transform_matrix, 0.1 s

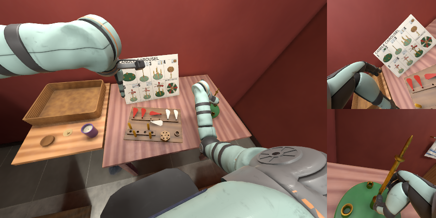R 451 -505 68, 28 -30 -91, -68 -74 3, 2, tips 13 28 90, 15 47 92, 5 38 53. L 468 -2 335, 0 0 -100, -100 0 0, 81, tips 13 10 103, 18 -89 104, 3 -90 105. Camera 132 -29 605, 55 -24 -80, -35 -94 4
right matrix: 0.679 -0.677 0.285 0.451 -0.608 -0.735 -0.300 -0.505 0.412 0.031 -0.911 0.068; gripper: 0.002; thumb: 0.013 0.028 0.090; index: 0.015 0.047 0.092; middle: 0.005 0.038 0.053
left matrix: 0.000 -1.000 -0.003 0.468 -1.000 0.000 0.001 -0.002 -0.001 0.003 -1.000 0.335; gripper: 0.081; thumb: 0.013 0.010 0.103; index: 0.018 -0.089 0.104; middle: 0.003 -0.090 0.105

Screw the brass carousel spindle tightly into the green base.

right matrix: 0.857 -0.352 0.377 0.449 -0.313 -0.936 -0.163 -0.507 0.410 0.022 -0.912 0.060; gripper: 0.009; thumb: 0.013 0.022 0.090; index: 0.014 0.054 0.092; middle: 0.005 0.038 0.054
left matrix: 0.000 -1.000 -0.001 0.468 -1.000 0.000 0.001 -0.002 -0.001 0.001 -1.000 0.335
